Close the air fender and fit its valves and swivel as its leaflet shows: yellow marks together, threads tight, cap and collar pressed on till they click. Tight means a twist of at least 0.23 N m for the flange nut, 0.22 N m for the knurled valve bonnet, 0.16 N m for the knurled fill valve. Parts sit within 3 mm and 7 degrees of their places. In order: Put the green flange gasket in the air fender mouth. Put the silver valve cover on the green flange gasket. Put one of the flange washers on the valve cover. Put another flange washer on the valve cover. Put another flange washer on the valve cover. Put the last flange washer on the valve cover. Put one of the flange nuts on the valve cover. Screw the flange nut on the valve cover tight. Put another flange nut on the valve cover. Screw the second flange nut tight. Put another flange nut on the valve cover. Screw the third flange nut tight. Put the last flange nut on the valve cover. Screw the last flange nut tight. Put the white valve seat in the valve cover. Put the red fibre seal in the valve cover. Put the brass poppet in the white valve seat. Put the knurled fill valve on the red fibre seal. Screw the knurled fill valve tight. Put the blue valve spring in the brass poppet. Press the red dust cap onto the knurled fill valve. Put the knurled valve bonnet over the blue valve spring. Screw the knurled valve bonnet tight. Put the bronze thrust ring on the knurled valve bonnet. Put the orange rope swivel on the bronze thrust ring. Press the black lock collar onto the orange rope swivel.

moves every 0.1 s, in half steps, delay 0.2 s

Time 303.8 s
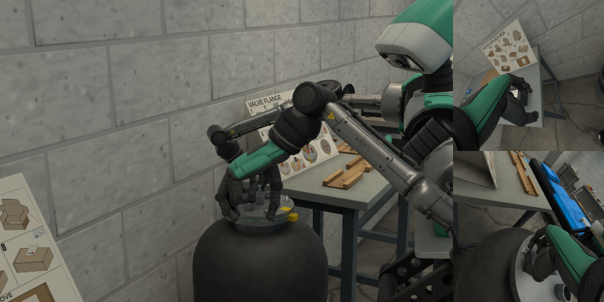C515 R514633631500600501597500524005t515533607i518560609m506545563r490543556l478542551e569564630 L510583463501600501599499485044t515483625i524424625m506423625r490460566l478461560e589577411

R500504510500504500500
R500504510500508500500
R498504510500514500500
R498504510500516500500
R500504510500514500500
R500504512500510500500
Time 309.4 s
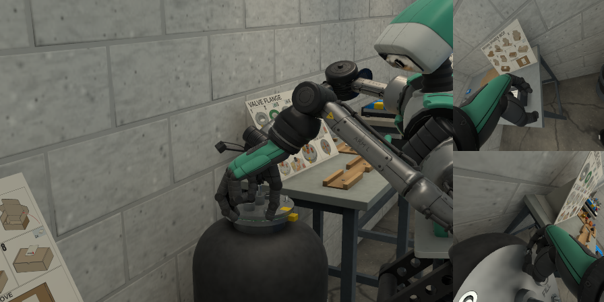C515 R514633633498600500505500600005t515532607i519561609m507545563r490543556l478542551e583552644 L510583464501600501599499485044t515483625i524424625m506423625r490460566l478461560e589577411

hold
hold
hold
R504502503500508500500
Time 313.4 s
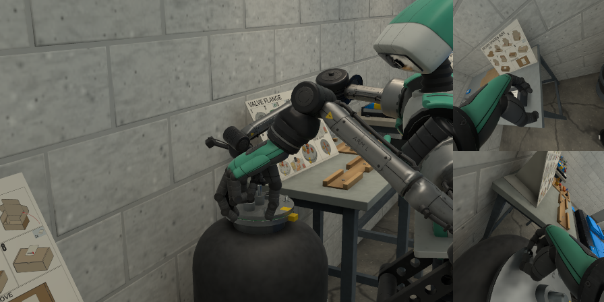C515 R514634633498600501554500584004t521532607i519559609m507545563r490543556l478542551e575557638 L509583464501600501599499485044t515483625i524424625m506423625r490460566l478461560e588577411

Rt498494501i499508500m500500502r500499501l500499501
R500500502t500494499i499506499m500499506r500499502
Rt501498499r500498506l500499504
Rt501501498i499500499m500500506r500499504l501497505
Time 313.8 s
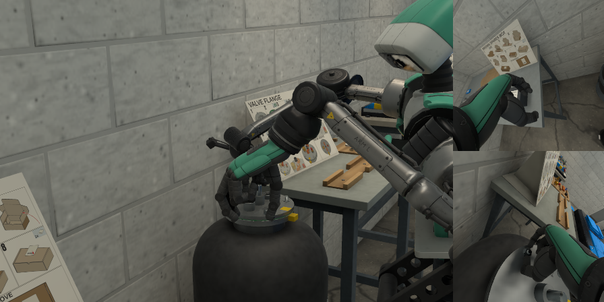C515 R515634633499600501554500584012t516527608i518565609m507545563r490543556l478542551e576557638 L510583464501600501599499485044t515483625i524424625m506423625r490460566l478461560e589577411

Ri500499499m500500506r500498507l501498506
Rr500499505l501499504
Rr500499504l500501503
Rr500500502l500500502
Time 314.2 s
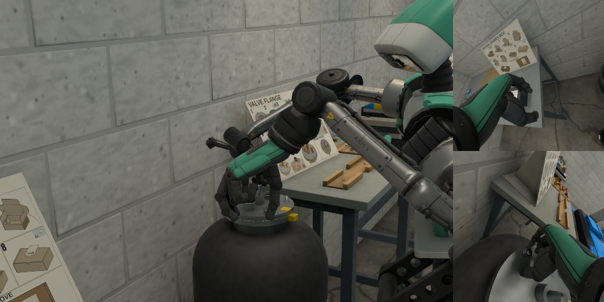C515 R514634633499600501554500584016t517525607i517568608m507544571r490541561l478539556e576557638 L510583464501600501599499485044t515483625i524424625m506423625r490460566l478461560e589577411

R500496500
R500484500m500500501
R500468500
R500446500e504470501
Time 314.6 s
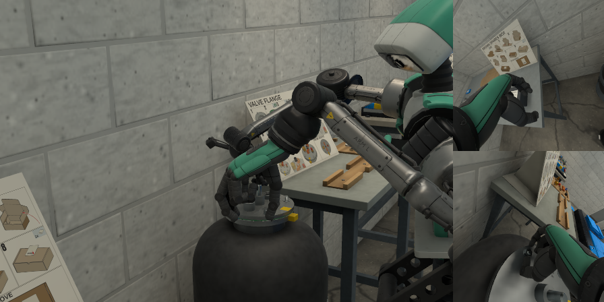C515 R514633633499600501554500584015t517526606i517568608m507544574r490540566l478539559e575557638 L510583464501600501599499485044t515483625i524424625m506423625r490460566l478461560e589577411

R500426500500498500500
R504416499500486500500
R507422497500470498500
R511450496500446498500
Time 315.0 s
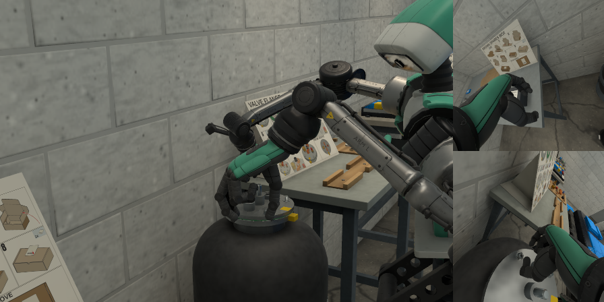C515 R514621633498600501553500585015t517526606i517568608m507544574r490540566l478539559e577551638 L510583464501600501599499485044t515483625i524424625m506423625r490460566l478461560e589577411

R516480493500424500500
R520498494498414500500
R520500492498412500500
R520500492500410500500
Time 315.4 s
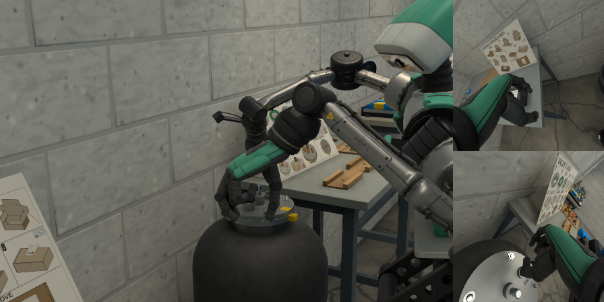C515 R517613631499600500512500599015t517526606i517568608m507544574r490540566l478539559e585545644 L510583464501600501599499485044t515483625i524424625m506423625r490460566l478461560e589577411

R520500492500410500500e583502543
R520500492498412500500e588510540
R520500492498412502500e593522537
R520500494498410502500e594528531
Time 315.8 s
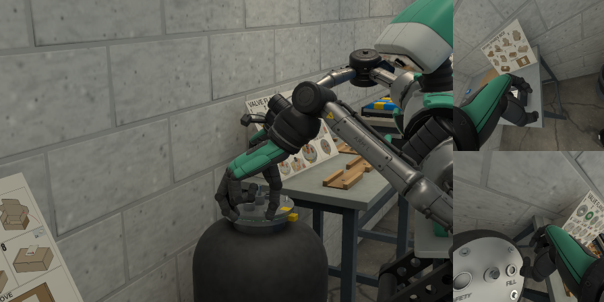C515 R521613630499600500450500587015t517526606i517568608m507544574r490540566l478539559e601544653 L510583464501600501599499485044t515483625i524424625m506423625r490460566l478461560e589577411

R520498494498410502500
R518500493498414500500
R517500495500422500500
R513500496500438502500
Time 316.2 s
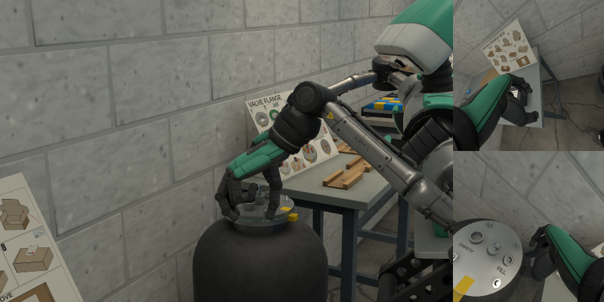C515 R525613628500600499408500540015t517526606i517568608m507544574r490540566l478539559e620549659 L510583464501600501599499485044t515483625i524424625m506423625r490460566l478461560e588578411

R509500498498454502500
R504500499498474500500
hold
hold
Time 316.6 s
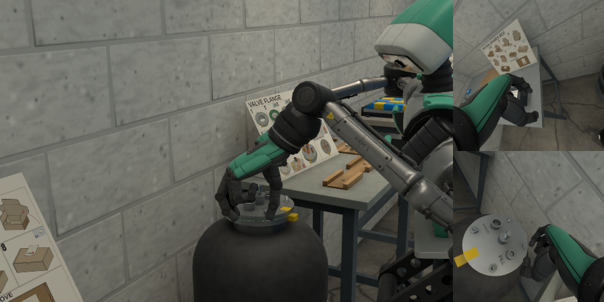C515 R527613627500600499400500500015t517526606i517568608m507544574r490540566l478539559e629554661 L510583464501600501599499485044t515483625i524424625m506423625r490460566l478461560e588578411

hold
B497498499
B490491494
B481483489
B473477485
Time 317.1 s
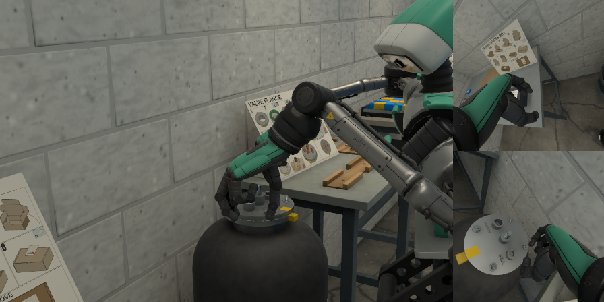C515 R528613627500600499400500498015t517526606i517568608m507544574r490540566l478539559e630554661 L510583464502600501599499485044t515483625i524424625m506423625r490460566l478461560e589578412

B470474483
B472475483
B478481487
B488490493
